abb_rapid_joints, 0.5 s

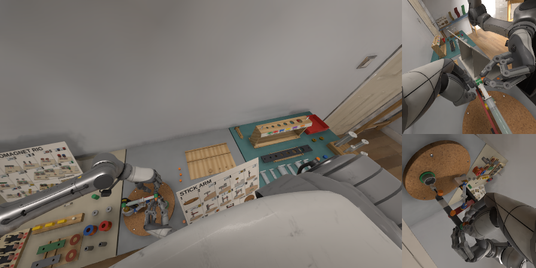R joints 2 13 -90 96 -77 -64 -17, 317 97 209, 99 -17 0, 15 91 -38, 4, tips 17 40 134, 27 62 136, 7 59 135, -11 46 62. L joints 42 54 -73 127 81 -53 -25, 375 103 212, -20 3 -98, 16 99 0, 10, tips 16 -37 134, 25 -64 135, 7 -64 135, -11 -65 131. Torso joints 944. Base. Head -24 52. Camera 122 -29 856, 56 -25 -79, -41 -91 0
T_ROB_R: MoveAbsJ [1.8,13.0,-89.5,96.1,-76.9,-63.7,-16.8], vmax, fine, tool0;
T_ROB_R: g_MoveTo 4.1;
T_ROB_R: Set_thumb [16.9,40.3,133.7];
T_ROB_R: Set_index [27.0,62.1,135.6];
T_ROB_R: Set_middle [6.7,59.3,134.5];
T_ROB_R: Set_ring [-11.2,46.0,61.6];
T_ROB_L: MoveAbsJ [42.3,54.0,-72.5,126.6,80.8,-52.8,-24.9], vmax, fine, tool0;
T_ROB_L: g_MoveTo 10.5;
T_ROB_L: Set_thumb [16.3,-37.1,134.3];
T_ROB_L: Set_index [25.0,-63.5,135.2];
T_ROB_L: Set_middle [6.7,-64.1,135.3];
T_ROB_L: Set_ring [-11.2,-64.8,131.4];
Set_torso [944.2];
Set_base [0.0,0.0,0.0];
Set_head [-24.1,52.0];

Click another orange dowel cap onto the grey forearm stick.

T_ROB_R: MoveAbsJ [2.4,13.1,-88.9,96.2,-76.3,-63.2,-16.9], vmax, fine, tool0;
T_ROB_R: g_MoveTo 0.0;
T_ROB_R: Set_thumb [17.0,68.6,121.6];
T_ROB_R: Set_index [22.6,44.3,128.8];
T_ROB_R: Set_middle [5.5,49.0,129.5];
T_ROB_R: Set_ring [-10.8,46.7,60.2];
T_ROB_L: MoveAbsJ [41.8,54.3,-72.8,127.5,79.9,-52.7,-24.4], vmax, fine, tool0;
T_ROB_L: g_MoveTo 10.7;
T_ROB_L: Set_thumb [16.7,-37.1,134.3];
T_ROB_L: Set_index [25.3,-64.3,135.3];
T_ROB_L: Set_middle [6.9,-64.2,135.0];
T_ROB_L: Set_ring [-11.2,-65.2,131.4];
Set_base [0.1,-0.2,0.0];
